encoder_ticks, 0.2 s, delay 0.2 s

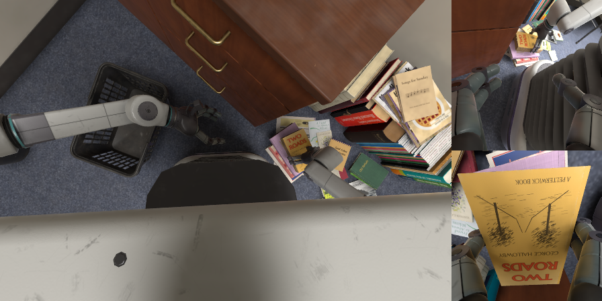R joints -8 38 -31 86 10 -35 -74, 216 -393 138, 0 0 -100, -39 92 0, 105, tips 0 -60 146, 12 61 147, -12 61 147. L joints 63 53 -96 108 -75 25 -142, 341 3 432, -19 -78 -60, -87 -15 46, 78, tips 0 48 145, 12 -47 147, -12 -47 147. Torso joints 23. Camera 298 -4 1079, -5 -2 -100, -5 -100 3
1951,2483,1691,3022,2166,1651,1207,105,0,-60,146,12,61,147,-12,61,147,2761,2646,956,3273,1197,2330,434,78,0,48,145,12,-47,147,-12,-47,147,23

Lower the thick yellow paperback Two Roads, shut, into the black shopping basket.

1941,2492,1696,3041,2165,1646,1212,90,0,-29,146,12,33,148,-12,33,148,2760,2646,956,3272,1198,2330,433,78,0,48,145,12,-47,147,-12,-47,147,23
